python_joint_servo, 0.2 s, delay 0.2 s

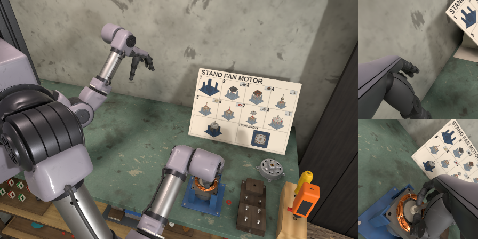R joints -8 27 125 32 -75 -19, 427 -327 90, 8 -13 -99, 84 54 0, 8, tips 15 29 108, 22 61 110, 5 44 66, -12 41 59, -28 40 53. L joints 34 -17 99 -17 -96 -3, 597 177 236, 0 0 -100, -100 0 0, 96, tips 15 12 123, 26 -105 124, 5 -106 125, -16 -106 122, -40 -102 103. Torso joints 738. Base. Camera -51 -602 810, 58 50 -64, 66 -75 2
right.servo_j([-0.144, 0.473, 2.181, 0.563, -1.312, -0.331])
right.gripper.move(0.008)
right.move_thumb(0.015, 0.029, 0.108)
right.move_index(0.022, 0.061, 0.110)
right.move_middle(0.005, 0.044, 0.066)
right.move_ring(-0.012, 0.041, 0.059)
right.move_little(-0.028, 0.040, 0.053)
left.servo_j([0.591, -0.293, 1.734, -0.294, -1.672, -0.047])
left.gripper.move(0.096)
left.move_thumb(0.015, 0.012, 0.123)
left.move_index(0.026, -0.105, 0.124)
left.move_middle(0.005, -0.106, 0.125)
left.move_ring(-0.016, -0.106, 0.122)
left.move_little(-0.040, -0.102, 0.103)
torso.move(0.738)
base.move(0.000, 0.000, 0.000)

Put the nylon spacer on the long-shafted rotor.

right.servo_j([-0.136, 0.497, 2.210, 0.577, -1.337, -0.302])
right.gripper.move(0.012)
right.move_thumb(0.015, 0.027, 0.108)
right.move_index(0.023, 0.066, 0.110)
right.move_middle(0.005, 0.042, 0.075)
right.move_ring(-0.011, 0.040, 0.066)
right.move_little(-0.027, 0.038, 0.059)
